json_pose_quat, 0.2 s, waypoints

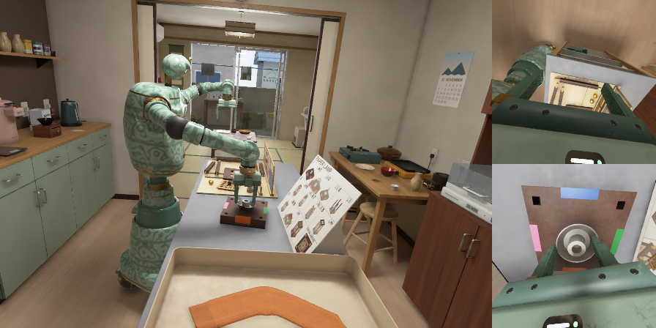R 499 -496 912, -1 -1 -100, 99 14 -1, 64. L 368 357 1122, 0 -1 -100, 100 -1 0, 110. Base. Camera 445 -1563 1405, 4 95 -30, 100 -2 7
{"right": {"position": [0.499, -0.496, 0.912], "rotation": [0.001, -0.656, -0.755, 0.004], "gripper": 0.064}, "left": {"position": [0.368, 0.357, 1.122], "rotation": [0.004, 0.710, 0.704, -0.004], "gripper": 0.110}, "base": [0.000, 0.000, 0.000]}

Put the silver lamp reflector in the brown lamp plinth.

{"right": {"position": [0.508, -0.455, 0.933], "rotation": [0.002, -0.613, -0.790, -0.001], "gripper": 0.055}, "base": [0.000, 0.000, 0.002]}
